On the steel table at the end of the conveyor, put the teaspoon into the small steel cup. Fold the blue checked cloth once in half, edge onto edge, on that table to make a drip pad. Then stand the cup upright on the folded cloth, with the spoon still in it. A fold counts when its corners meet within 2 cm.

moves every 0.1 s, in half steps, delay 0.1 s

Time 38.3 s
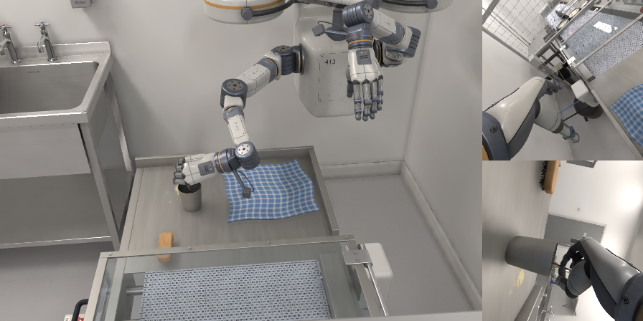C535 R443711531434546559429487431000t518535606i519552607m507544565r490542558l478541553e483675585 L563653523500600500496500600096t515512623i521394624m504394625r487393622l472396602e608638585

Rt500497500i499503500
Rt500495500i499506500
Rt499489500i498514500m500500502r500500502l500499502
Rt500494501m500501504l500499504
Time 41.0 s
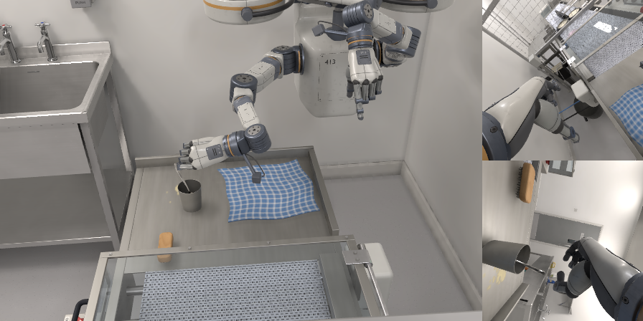C535 R451694525434545559429487431014t517527606i517567607m506544574r490540566l478539560e491669580 L563653523500600500496500600071t515512623i515395624m506457578r490460570l479462564e608638585

Ri500500501 Lr500499496l500499496
Rt500498504i499504506m500500504
Rt500488514i498515515m499502519r500498512l501498505 Lm500500499r500500498
Rt500474518i501529516m498522542r499508537l501500525 Lr500500499
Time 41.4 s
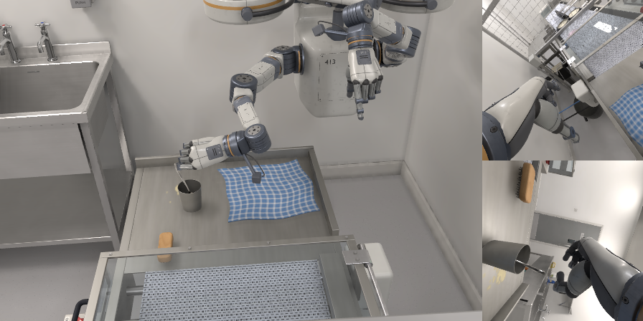C535 R451694525434545559429487431020t518523612i516574616m506543581r490539569l479538561e491669580 L563653523500600500496500600072t515512623i515395624m506456575r490460566l478461560e608638585

Rt499468512i505531509m498555544r496544553l497524545
Rt500475503i504517502m499552528r498567539l492559538
Rt498488499i503508499m500535507r499555515l490562515
Rt498494498m500517499r501522500l496539496
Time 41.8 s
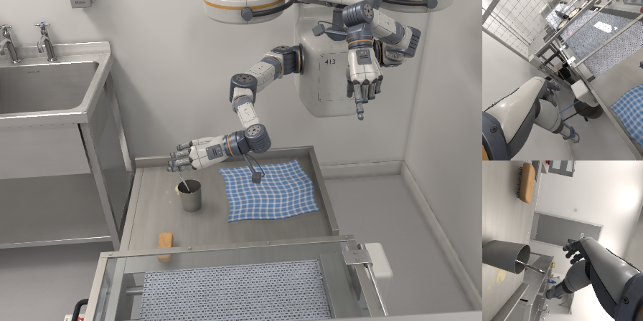C535 R451694525434545559429487431092t517491624i520603625m504594626r487592624l473579610e491669580 L563653523500600500496500600072t515512623i515395624m506456574r490460566l478461560e608638585

Rm500509499r500508498l501514494
Rm500505500l502505497
R504502502499498497500t500516502i500488501m500487501r500490499l501491504 L496506503t500489501i500516501
R509504505498494490500t500518502m500487501r500488500l500491505 L492518507499498502500e514500494
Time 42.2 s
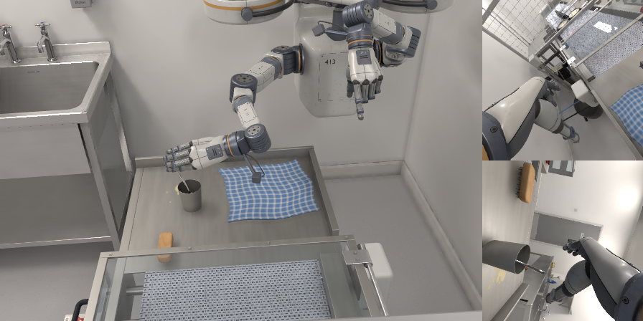C535 R451694525434546559429487430096t515491624i521601626m504603625r487603622l472601604e490668580 L563653523500600500496500600066t515509624i515400625m506456574r490460566l478461560e608638585

R513506509497488485500t500515501i500488500m500488500r500488500l500489505 L486528511t500486500i500514500e518500496
R520508513495484479500t500510500i500490500m500489500r500488500l500488502 L484532514499498502500t500488500i500512500e515500497
R524510515493480474500t500512500i500489500m500489500r500488500 L478538516499496502500t500486500i500507500e514500498
R524510515494478472500t500513500i500489500m500488500r500488500l500489500 L475544518501496503500t500493500i500506500e511496501
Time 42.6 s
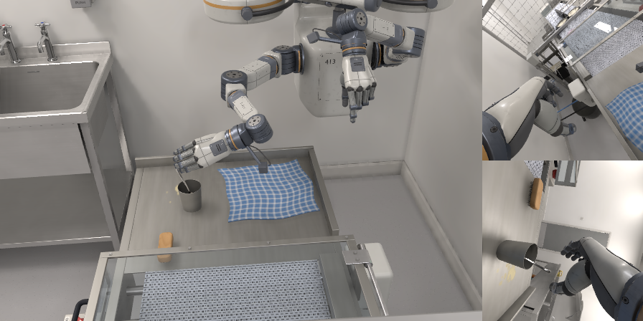C535 R455696527435558549437495423060t515511625i520585626m504585626r488585622l473583610e481667587 L559660526499600499493501600040t515492624i515418625m506456574r490460566l478461560e612638584

R524512515494478472500i501490500m500489500r500490500l500497500 L473552522501496503500t500495500e508494502
R524512515494480472500t500507499i500496499m500497499r500495500l500497500 L473554522499496502500i500504500e504502500
R526512516495480470500t500501500i500496500m500496500r500497500l500498500 L471554521500496504500t500486499i501515499m500500498r500500498l501500498e501512494
R524512515494478472500t501510498i500493499m500496499 L471554521500496504500t500496500i500504500m501500500r500501500l501500500e496516491
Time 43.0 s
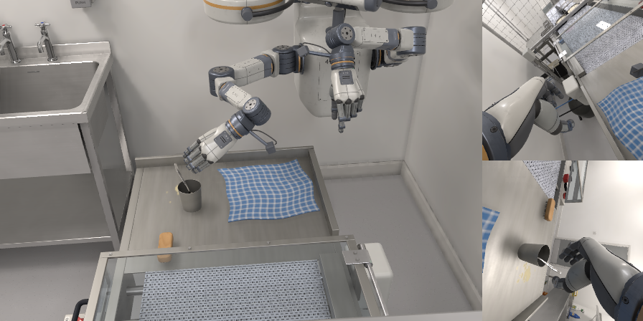C535 R460699529441571538449502414041t515521624i521576625m504577625r488576622l472579609e475667593 L554671530497600499491501600033t515487624i515422625m506456574r490460566l478461560e613638584

R523512516494478472500t500499500i500498500m500497500 L471556521501494503500t500501500i500495500m500500501r500500501
R523512516494478472500r500499500 L470554523499494502500m500500501r500500501l500500501
R524512515494478472500 L470556523499496502500
R522514514494480472500 L471554521500496504500i500499500
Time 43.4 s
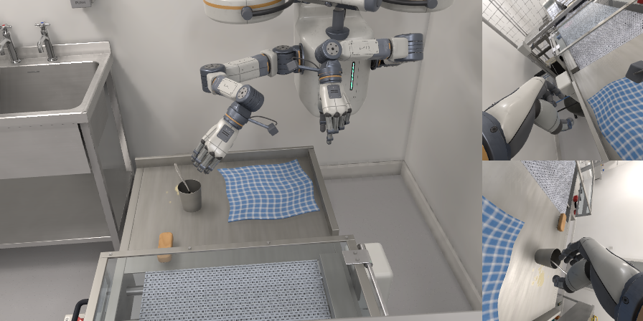C535 R467703533454585523467508406038t515521624i521574625m504574625r488575622l472577609e466669604 L546684536495600498487501599031t515485624i515421625m506456574r490460566l479461560e610643582

R522514514495478470500t500499500 L471556521500496504500
R522514514494478472500 L470554523501496503500
R521514515494478472500 L470554523501496503500
R521514515494478472500 L473556522499496502500
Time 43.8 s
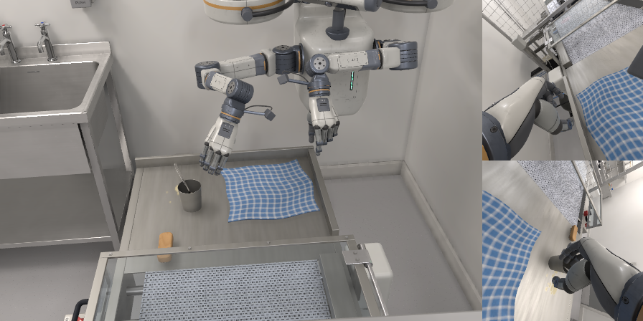C535 R473706535470594513486509401039t515520624i521574625m504574625r488575622l472577609e462670614 L540697540492600499483500599032t515485624i515421625m506456574r490460566l479461560e606648580

R522514514494478472500 L473556522499496502500e479548489
R524514515494478472500 L474556520500496504500
R524514515495478470500 L477556518500496504500e481546493
R522514514495478470500 L482556513e480548494
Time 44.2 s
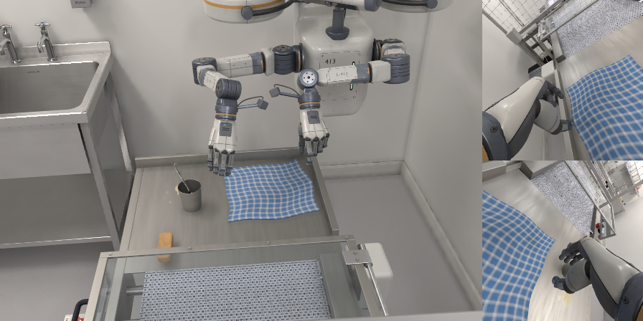C535 R479709538489599505504506400039t515520624i521574625m504574625r488575622l472577609e459670623 L534709545490599498480500598032t515485624i515421625m506456574r490460566l479461560e602658578

R519526512495480475500 L486552511500498500500e484550496
R517546511496484478500 L492546507500498500500e490546497
R514554507498488483500 L495536504e496536498
R507548504497494492500 L496530503
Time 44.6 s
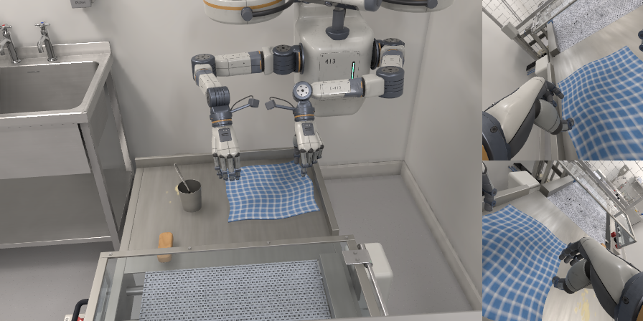C535 R483718540506600502517501402039t515520624i521574625m504574625r488575622l472577609e458671628 L532719547490599498479500598032t515485624i515421625m506456574r490460566l479461560e599668578

R502532501499498497500 L500522500
R499514502 L500510500
R500504500
hold
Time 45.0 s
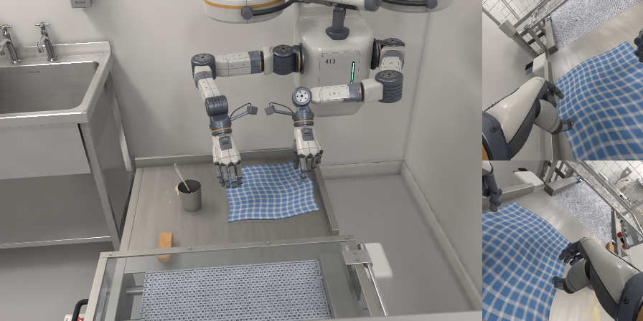C535 R483722541507600501518500402039t515520624i521574625m504574625r488575622l472577609e458671629 L532722547490599498479500598032t515485624i515421625m506456574r490460566l479461560e599670578

hold
R502514496 L503514495e504518497
R506528492e500504496 L506530489e507536499
R507534490 L508536488e507536499
R506530492 L507534490e506534501
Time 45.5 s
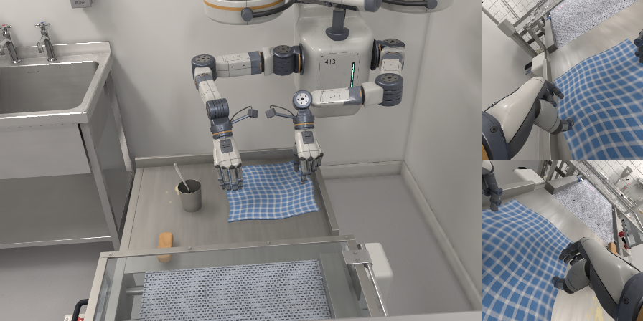C535 R484726540507600501518500402039t515520624i521574625m504574625r488575622l472577609e458672627 L533726545490599498479500598032t515485624i515421625m506456574r490460566l479461560e600675578

R505524496 L504528493e504530502
R501516498 L502520496e499520502
R500514500 L500514500e504514502
R500512500 L502514501
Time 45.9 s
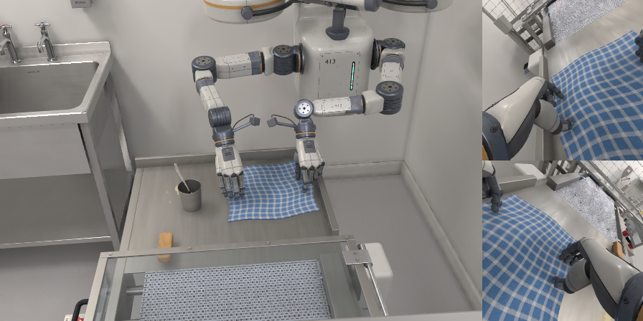C535 R485731539507600502518500402039t515520624i521574625m504574625r488575622l472577609e458673626 L533731544490599498479500598032t515485624i515421625m506456574r490460566l479461560e601680578

R500508500
R500508500
Rm500501501 Lt500501501i499500501
hold
Rt500505500i500496500m500496501r500495500l500496500 Lt500495500i500505500
L502512501t500495500i500506500
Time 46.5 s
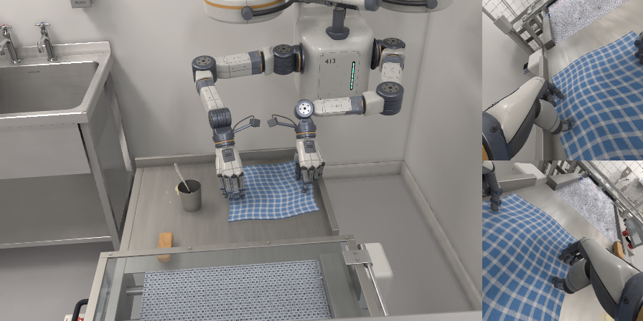C535 R485731539507600501518499402039t515519624i521574625m504573625r488575622l472577609e459673626 L533731544489599497479500598032t515486624i515421626m506456574r490460566l479461560e601680578

Ri500496500m500496500r500495500l500496500 L502508501
Rt500504500i500496500m500496500r500495500l500495500 Lt500495500i500505500
Ri500496500m500496500r500495500l500495500 Lt500496500i500506500
Rt500504500i500496500m500496501r500495500l500495500 Lt500496500i500506500
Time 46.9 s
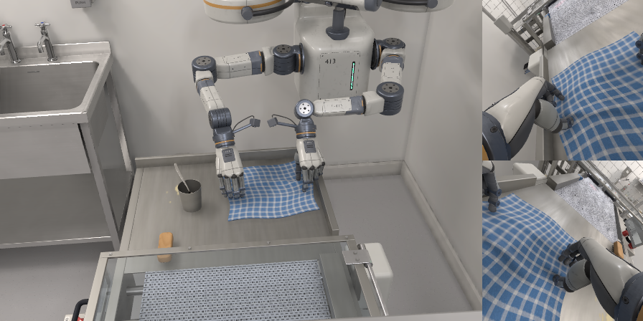C535 R485731539507600501518500402028t515524624i521568625m504567625r488567622l472571609e459673626 L533731544490599497479500598025t515482624i515427626m506456574r490460566l479461560e601680578

Rt500504500i500496500m500497501r500495500l500495500 Lt500496500i500506500
Rt500504500i500495500m500496501r500495500l500494500 Lt500496500i500506500
Rt500504500i500495500m500496500r500495500l500494500 Lt499495500i500506500
Rt500504500i500495500m500496500r500495500l500494500 Lt499495500i500506500
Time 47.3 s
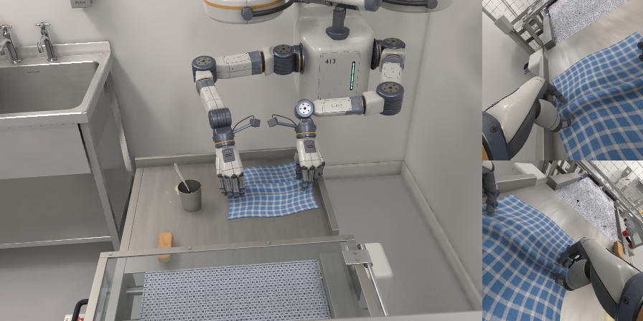C535 R485731539507600501518500402019t515528624i521562625m504561625r488561622l472564609e459673626 L533731544490599497479501598018t516478624i515433626m506456574r490460566l479461560e601680578

Rt499504500i500495500m500496501r500495500l501494500 Lt499495500i500507500
Rt499505500i500495500m500496501r500495500l501494500 Lt500495500i501506500
Rt500505500i500495500m500496501r500495500l500494500 Lt500495500i501507500
Rt500505500i500495500m500496500r500494500l500494500 Lt500495500i501506500
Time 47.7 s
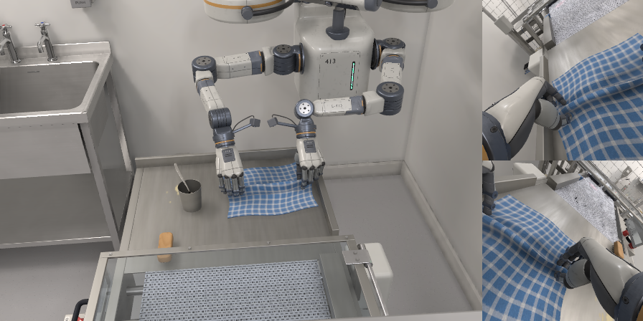C535 R485731539507600501518500402007t515533624i521556625m504555625r488555622l473556610e459673626 L533731544490599497479501598009t515473625i516441626m506456574r490460566l479461560e601680578

Rt500505500i500495500m500496500r500494500l500494500 Lt500495500i501506500
Rt500505500i500495500m500496501r500495500 Lt500495500i501506499
Rt500505500i500494499m500496501 Lt500495500i501507499
Rt500507499m500496500 Lt499495500
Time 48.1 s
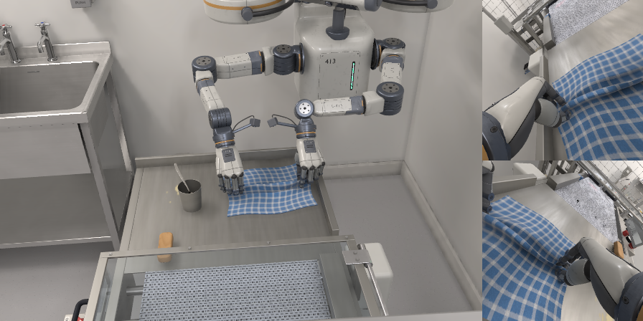C535 R485731539507600501518500402000t515537625i521552626m504550625r487548622l472550610e459673626 L533731544490599497479500598000t516467625i517449626m506456574r490460566l479461560e601680578

Rt500508498i500494498m500499499 Lt499494500i500503499
Rt501516494i499490496m500497498 Lt499495499i500504499
Rt502524491i498486494m500494497 Lt500486496i502513495m500500498r500500498l500500498
Rt502526490i498485494 Lt502479492i504521490m500500497r500500497
Lt502476490i505524488m500500497r500500497l501500497
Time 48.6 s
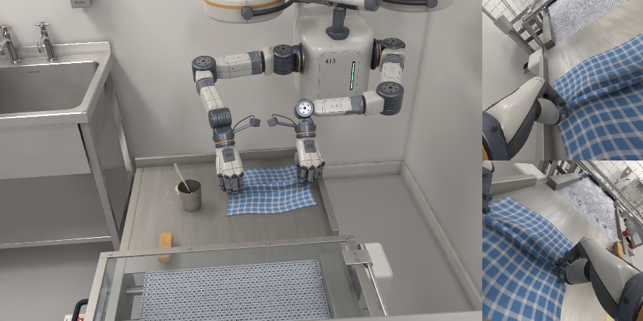C535 R485731539507600501518500402000t515538625i521551626m504549625r487547622l472549610e459673626 L533731544489599498479500598000t516465625i517450625m506456573r490460565l479461559e601680578

Lm500500497r500500497
R497506501m501493497 L500506500m500500497r500500497l501499498
R499498502 L498496499m500500497r500500497l500500498
R500486500 L499486497m500500497r500500497l500500498
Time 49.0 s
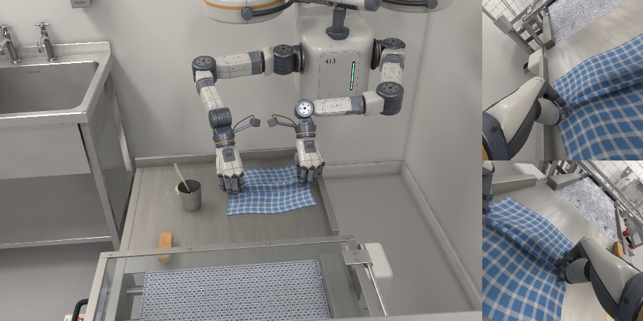C535 R485731539507600501518500402000t516539625i525548625m503549625r487547622l472549610e458673626 L533731544490599498479500598000t516464625i517450625m506456569r490460561l479460556e601680578

R501476494t502525490 L499476493m500500497r500500497l500500498
R502470488 L502472488m500500497l500499498
R503472481 L503472481m500500497r500499498l500499498
R501474480 L503474481l500499498
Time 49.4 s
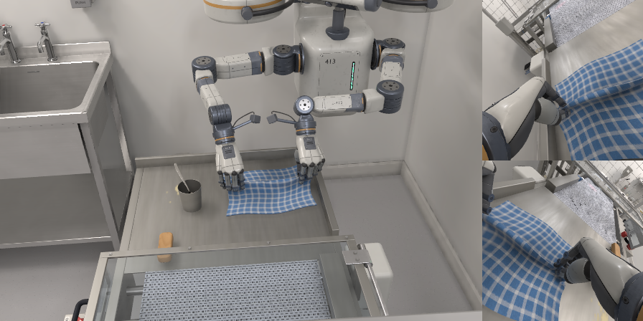C535 R485726537507600502518500402000t516539625i526548625m503549626r487547622l472549610e459673624 L533726542490599498479500598000t516464625i517450625m506456565r490460558l479460553e600677578

R501486489 L501486489m500499498
L500496496r499499499l500499499
hold
L500500500r499499499
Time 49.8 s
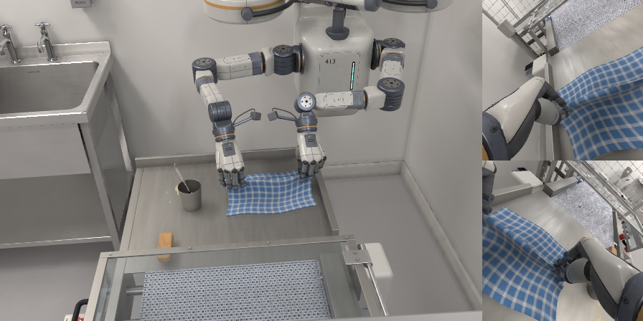C535 R486724535507600502518500402000t516539625i526548625m503549626r487547622l472549610e459673623 L534723540490599498479500598000t516464625i517450625m506455563r490459557l478458551e600676578

R499498497 L501498498r500498499
R498486481498500499500 L500488482498500504500
R500474462496500500500 L500476462495500504500
R500462444496500500500 L500464444495500506500
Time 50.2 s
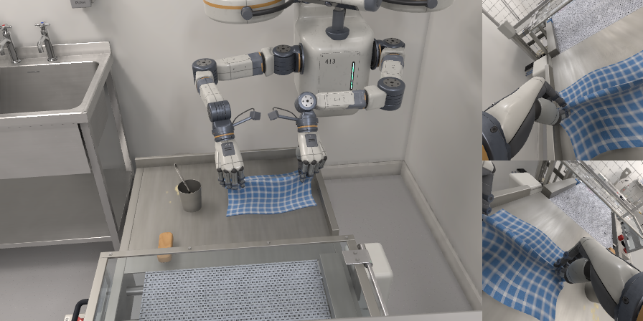C535 R486721531507600500518499402000t516539625i526548625m503549626r487547622l472549610e460673619 L533720536488599496479501598000t516464625i517450625m506455563r490457556l478458551e601675577

R495456435496500500500e517492446 L497456436493500510500
R496452433494500499500e520488443 L498452434493500510500
R498452438494500499500e524488449 L500452439492500507500e489468503
R498458456496500500500 L501458455493500505500e494464503
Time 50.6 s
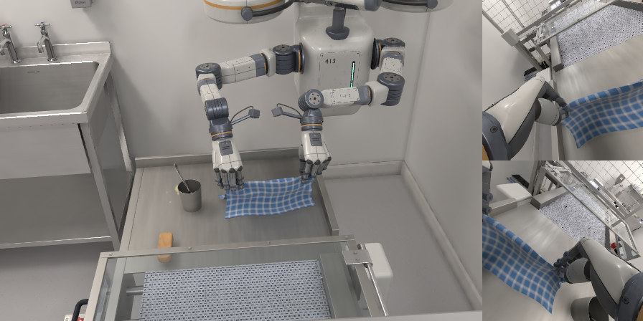C535 R485710516508600496518495402000t516539625i526548625m503549626r487547622l472549610e465671607 L533710522482598491479505598000t516464625i517450625m506455563r490457556l478458551e599670578

R498464474496500500500 L499464472495500506500e495472502
R498466486 L498466486495500504500
R500466491 L499466493496500503500
R500466496497500501500 L500466496498500504500
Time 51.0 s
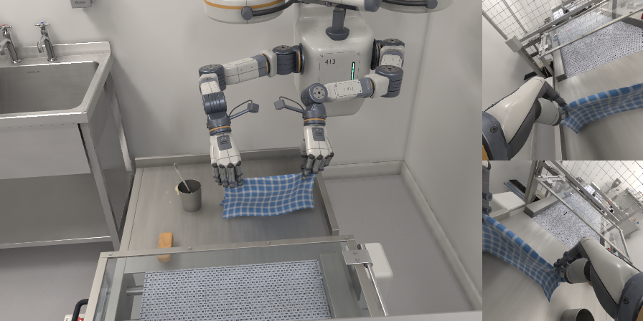C535 R485703512508600495518493402000t516539625i526548625m503549626r487547622l472549610e467669603 L533702517479597488479507597000t516464625i517450625m506455563r490457556l478458551e598665578

R499468497 L501468498498500504500
R499476506498500499500 L500476504495500504500
R498486512498500499500 L498486512e516484499
R497502519 L499504520498500504500e515484497
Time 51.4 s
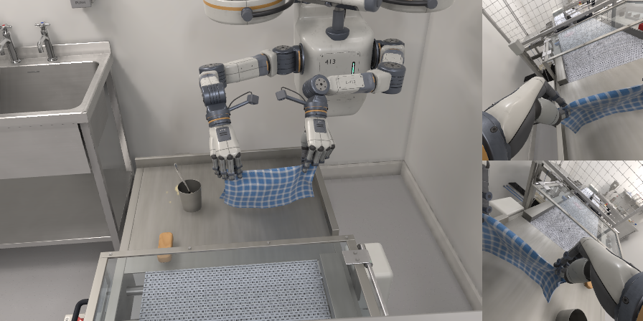C535 R484697513508599493518492402000t516539625i526548625m503549626r487547622l472549610e467668604 L532697518476596486479509597000t516464625i517450625m506455563r490457556l478458551e600662578

R497518523 L497518523e515496497
R495526527 L498526526e515506497
R496526529 L496526529499500502500
R496528538498500499500 L496526538497500501500
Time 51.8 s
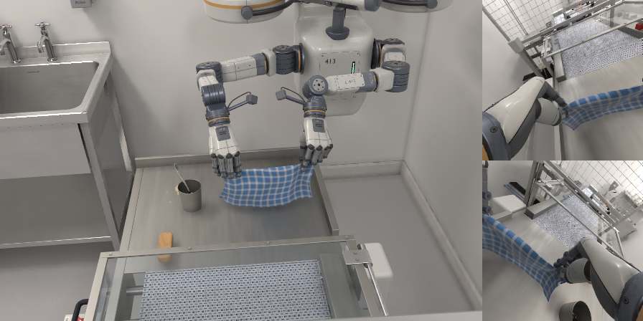C535 R484702519508599492518491402000t516539625i526548625m503549626r487547622l472549610e463669611 L532702524475596485479509597000t516464625i517450625m506455563r490457556l478458551e603662577

R495530549496500500500 L496528547497500501500
R493530553494500499500 L495530554495500502500
R493530553496500500500 L495530554495500502500
R493532553496500500500 L493532553495502502500
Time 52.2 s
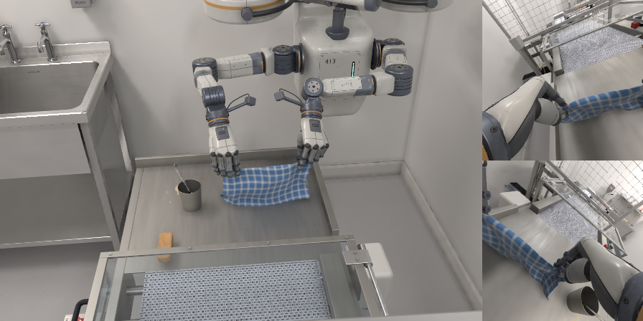C535 R482708530508599489518487402000t516539625i526548625m503549626r487547622l472549610e459671624 L531708535474595482479513597000t516464625i517450625m506455563r490457556l478458551e606665576

R493534553494500499500 L493536553495502502500e496528498
R494540551495500497500 L494540551493500501500e495544497
R495544549494500499500e498498530 L495542549493500501500e493556501
R495544549494500499500e500496556 L495544549493500501500e491558504
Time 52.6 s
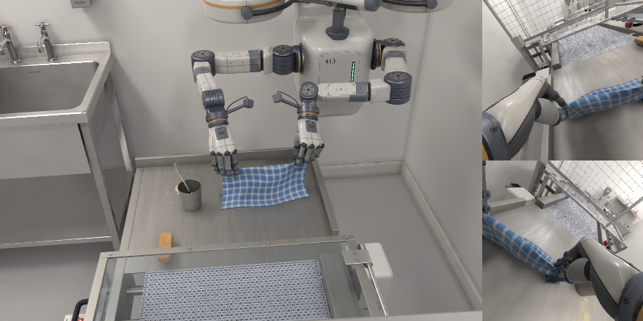C535 R481717541508598484518483403000t516539625i526548625m503549626r487547622l472549610e457671637 L529716546472593477479518596000t516464625i517450625m506455563r490457556l478458551e605674576

R494542551494500499500e502496557 L495542549495500502500e489558508
R492532554 L494532555e486552511
R493524557 L492524559498500499500e480544512
R494524555500500500500 L494522555e480536512
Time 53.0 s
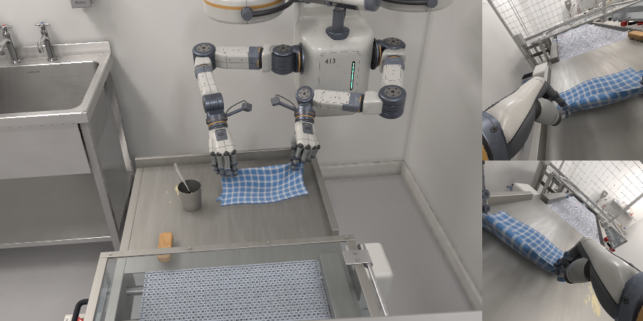C535 R480724553509598481518480404000t516539625i526548625m503549626r487547622l472549610e458669650 L528724558472592474479521596000t516464625i517450625m506455563r490457556l478458551e602685578

R495524545 L495524545e486538513
R497528532 L497528532e490542515
R497528523 L498528521e494542515
R498518512 L498518512e497526510
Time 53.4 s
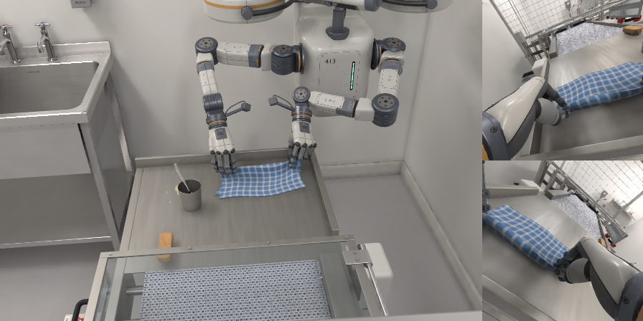C535 R479730561509598481518479404000t516539625i526548625m503549626r487547622l472549610e460669657 L527729566472592474479521596000t516464625i517450625m506455563r490457556l478458551e599694582

hold
hold
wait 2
R500482491503500499500 L500482491502500501500
R502464483504500500500 L502464483506500501500
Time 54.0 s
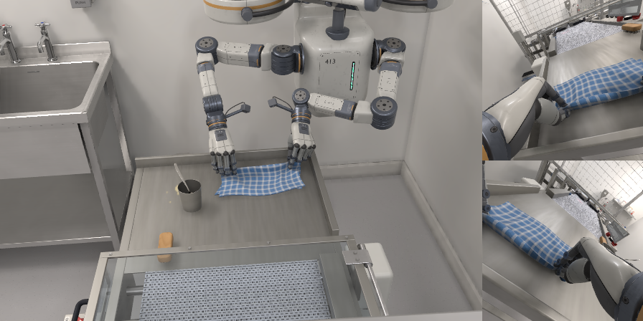C535 R479730561509598481518480404000t516539625i526548625m503549626r488547622l472549610e460668656 L527730566472592474479520596000t516464625i517450625m506455563r490457556l478458551e599694582

R504454475506500501500 L504454475507500499500
R505450469508500502500 L506450467507500499500e510460485
R506442458509500500500 L506444458510500498500e513436480
R505436451509500500500 L505438451510500498500e512422481
